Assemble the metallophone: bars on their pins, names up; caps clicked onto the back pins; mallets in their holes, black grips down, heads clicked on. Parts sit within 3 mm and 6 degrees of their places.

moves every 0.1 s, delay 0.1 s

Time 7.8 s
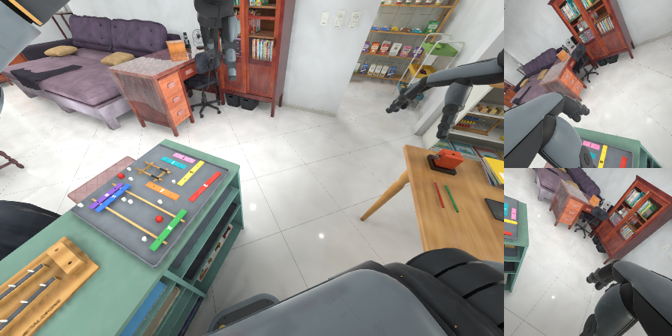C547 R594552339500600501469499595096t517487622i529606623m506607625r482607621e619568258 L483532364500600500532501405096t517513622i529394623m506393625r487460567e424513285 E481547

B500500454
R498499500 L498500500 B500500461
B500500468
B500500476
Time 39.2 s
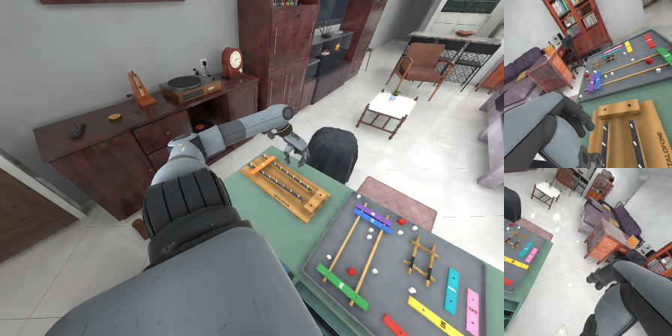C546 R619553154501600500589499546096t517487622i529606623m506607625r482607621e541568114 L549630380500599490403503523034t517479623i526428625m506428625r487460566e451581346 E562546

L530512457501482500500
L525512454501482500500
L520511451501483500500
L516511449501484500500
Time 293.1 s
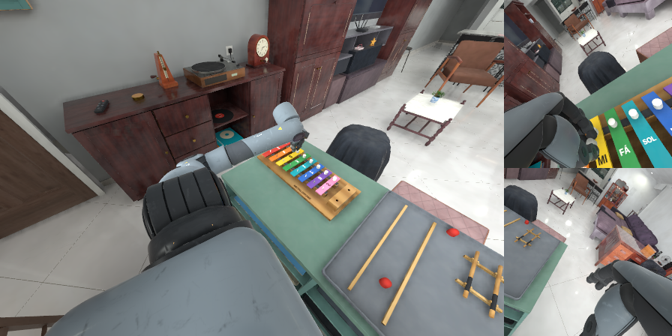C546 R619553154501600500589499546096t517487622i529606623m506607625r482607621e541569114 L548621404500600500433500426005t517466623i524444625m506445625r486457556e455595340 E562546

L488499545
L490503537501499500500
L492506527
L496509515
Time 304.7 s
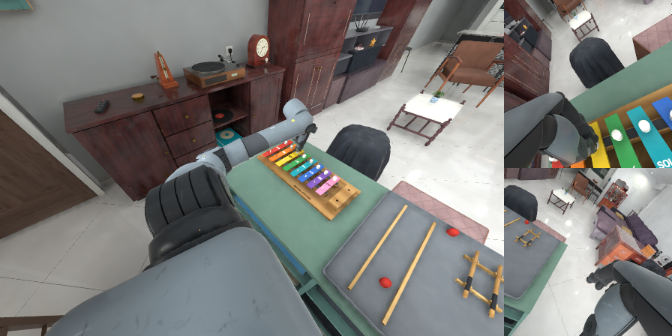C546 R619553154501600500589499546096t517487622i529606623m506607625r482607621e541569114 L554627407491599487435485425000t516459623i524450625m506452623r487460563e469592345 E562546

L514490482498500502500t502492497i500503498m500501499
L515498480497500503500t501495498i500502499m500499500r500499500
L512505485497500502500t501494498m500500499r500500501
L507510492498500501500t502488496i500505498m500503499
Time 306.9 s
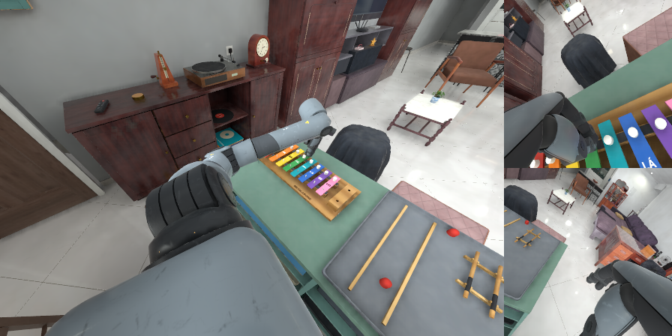C546 R619553154501600500589499546096t517487622i529606623m506607625r482607621e541569115 L565624392485597480437475427000t516457623i524449625m506453623r487458559e477593346 E562546

L506510492t506467481i498519490m500513491r500500501
L502513498498500501500t506467481r500500499
L499515499498500502500i498520490m500514491
L498517499497500503500t506470483i498521491m500515492
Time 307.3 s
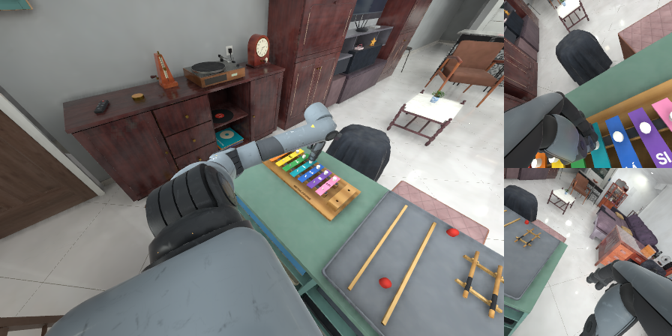C546 R619553154501600500589499546096t517487622i529606623m506607625r482607621e541569114 L567627390483596478437472427000t516455622i524449625m506453622r487458559e479593346 E562546

L498522499497500503500t505474486i498519492m500513493
L497526499496500503500t504478489i499516493m500510495
L496526498t503482492i499512495m500507497r500500501
L496526498t503486495i499509497m500504499
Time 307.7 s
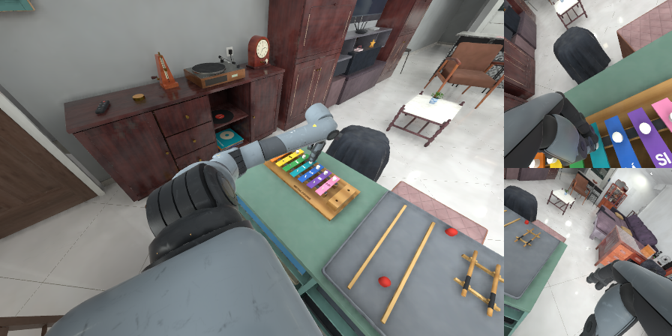C546 R619553154501600501589499546096t517487622i529606623m506607625r482607621e541569116 L567628392481595476438470428000t516458623i524451624m506456622r487458559e482593347 E562546

Lt502490497i499506498m500501500r500500502
Lt501494499i500503499m500498502r500501503
L496524497i500503499m500498501
L496519497499500501500r500501502
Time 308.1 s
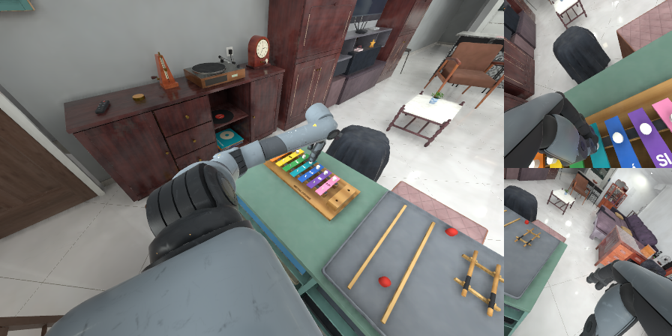C546 R619553154501600501589499546096t517487622i529606623m506607625r482607621e541569116 L567628392481595476438469428000t516459623i524451624m506457622r487459561e482593347 E562546

L496512498500500500500t501492497i500504498m500499501
L497502499502500499500i500505498r500500501
L499492497502500498500t501496499i500501499m500496501r500500501
L505489490500500500500t501493498i500504498m500498500
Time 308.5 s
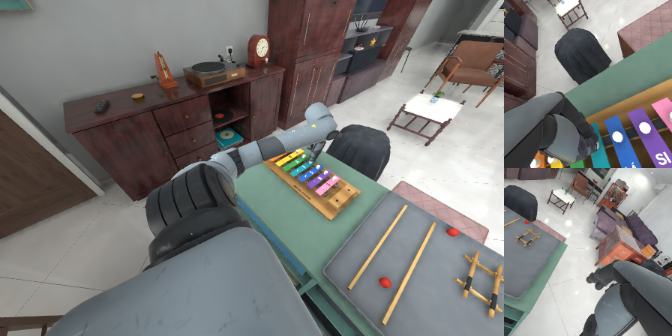C546 R619553154501600500589499546096t517487622i529606623m506607625r482607621e540569114 L566627390482596478438472427000t517458623i524449625m506454623r487460563e480593346 E562546

L512490483498500502500t501491497m500500499
L514497480497501503500t501490496i499507497m500502498
L513504484497501503500t502489496i499508497m500503498r500500499
L507510492498500502500t502488495i499509496m500504498
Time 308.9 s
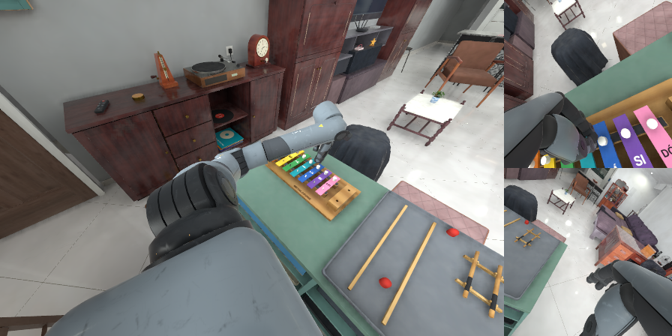C546 R619553154501600500589499546096t517487622i529606623m506607625r482607621e541569115 L571624383480595475438468429000t517456622i524447625m506452623r487460563e483593346 E562546

L501512498t502487495i499510496r500499499
L499514499498500501500t502486495m500505498
L498516499497500503500t502485494i499510496r500500499
L498521499497500504500t502489496i499510497m500505499
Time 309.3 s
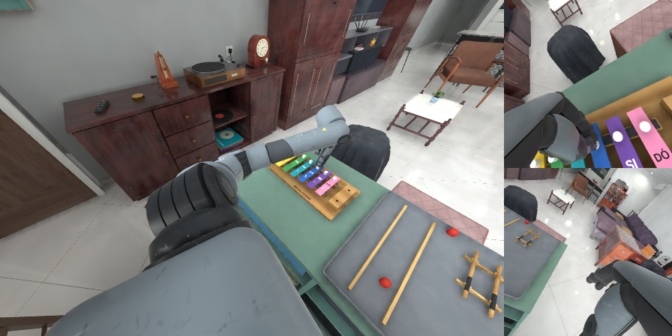C546 R619553154501600500589499546096t517487622i529606623m506607625r482607621e541569115 L573627382478594473439466429000t516457623i524449625m506453622r487459562e486594345 E562546

L497525498497500504500t501494498i499507498m500502500
L496525498t501495499i500505499r500500501
L495524497t501494498
Lm500499501r500500502
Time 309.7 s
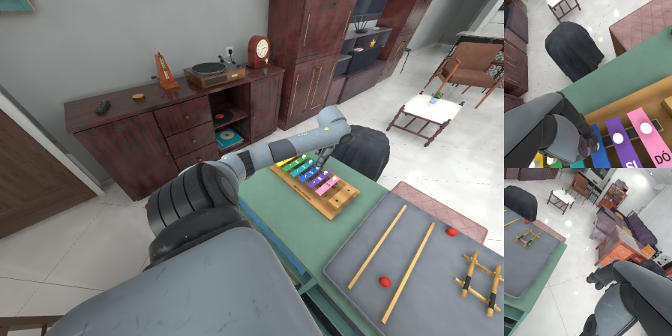C546 R619553154501600500589499546096t517487622i529606623m506607625r482607621e541569116 L573628383477593472439463429000t516460624i524452624m506456622r487459562e488594346 E562546

hold
L495522497
L495517497499500501500
L495510497500500500500
L496500498501500499500t501495499i500499500m500495502
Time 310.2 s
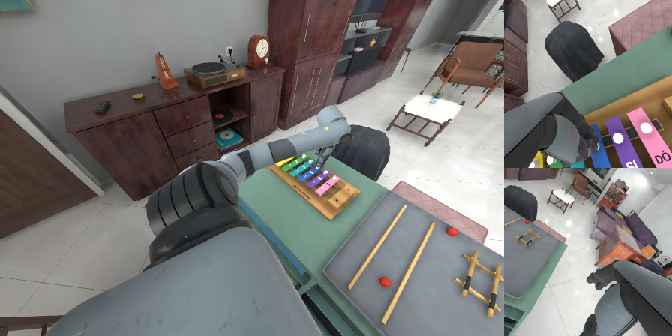C546 R619553154501600500589499546096t517487622i529606623m506607625r482607621e541569115 L573628383477593472439464429000t516460623i524452624m506456622r487459564e487594346 E562546

L498491497502500498500t501495499r500500501
L505488489501500500500i500501499
L512490482498500502500
L515498480497500503500t501495498m500499500
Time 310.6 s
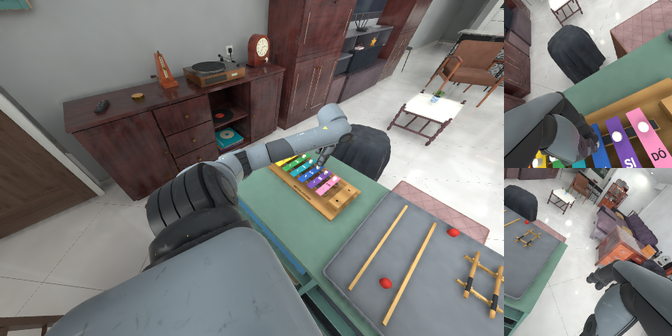C546 R619552154501600500589499546096t517487622i529606623m506607625r482607621e541568114 L574624378477594473439465429000t516459623i524450625m506452623r487459564e488594344 E562546

L512505484498500503500i500502499
L507509491t501493498m500500499
L502511497499500501500t501489497i500504498m500502500r500500499
L499513500498500501500t502488496i500505497m500502499
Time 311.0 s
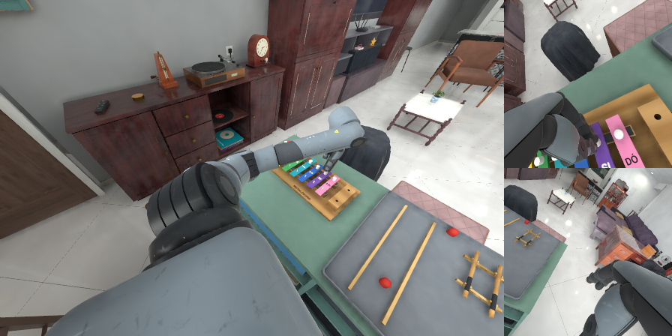C546 R619553154501600500589499546096t517487622i529606623m506607625r482607621e540569114 L578627373474592471440461430000t516459623i524450625m506453622r487459564e491595343 E562546

L499514500498500502500t501496499i500503499m500499501r500500497
L498519499497500503500t501494498i500501499
L497522499497500504500t502491497i500501499m500498501r500500499
L496522498t502489496i500502499m500498501
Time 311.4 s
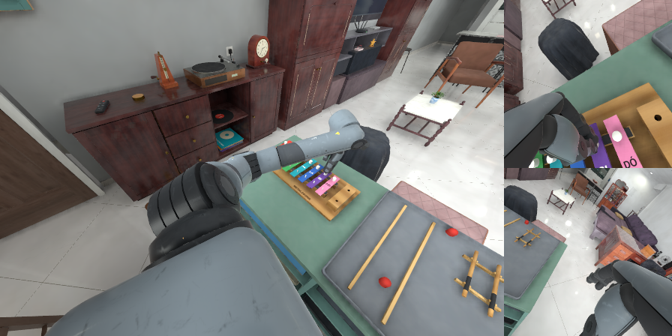C546 R619553154501600500589499546096t517487622i529606623m506607625r482607621e541569115 L579628374473591469441459431000t516461624i524452624m506455621r487459562e494594344 E562546

Lt503477491i499509496m500506498
Li499510496
Lt504475490m500506498r500500499
L495520497
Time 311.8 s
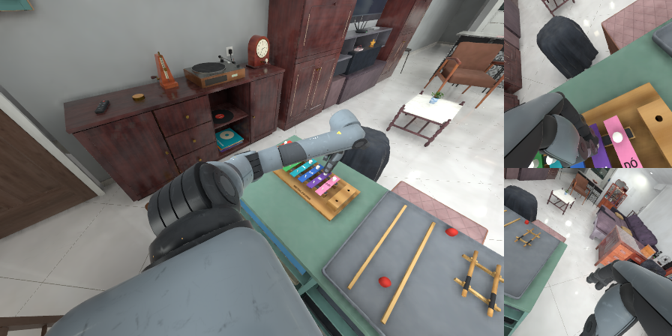C546 R619553154501600500589499546096t517487622i529606623m506607625r482607621e541569115 L579628374472591468441458431000t516462624i523454623m506457621r487459562e495594344 E562546

L495515497499500501500t504473489i499510496m500506497r500499499
L495508497500500500500t504472488i499511495r500499499
L496499498501500498500t504472488m500507496
L498490498502500498500t505472487i499513494m500508495r500500499e493498504
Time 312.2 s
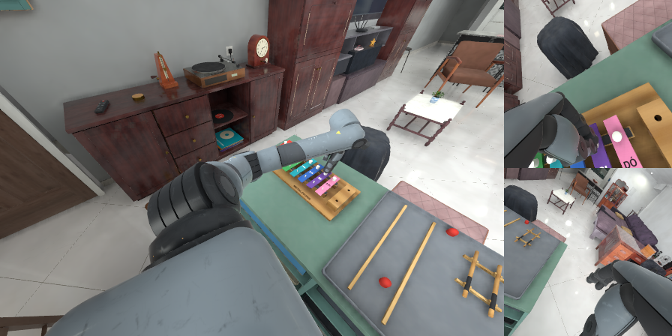C546 R619553154501600500589499546096t517487622i529606623m506607625r482607621e541569115 L578628373473591469441459431000t516460623i524452624m506456622r487458560e493594343 E562546

L505487491501500500500t505472486i499514493e503495503
L513489482499500502500t501497500i500501500m500495502
L515498480497501503500t501496499i500499499r500501502
L513505484t502487495i500506497m500500499
